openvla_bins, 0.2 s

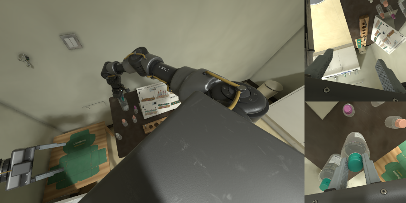R -247 -23 830, 0 58 82, -13 81 -57, 27. L -364 221 405, 66 10 74, -9 -97 20, 83. Base. Head -44 54. Camera 863, 0 -58 -81

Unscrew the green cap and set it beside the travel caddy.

138 137 95 128 126 124 42 141 130 161 161 131 173 192 128 128 128 128 128
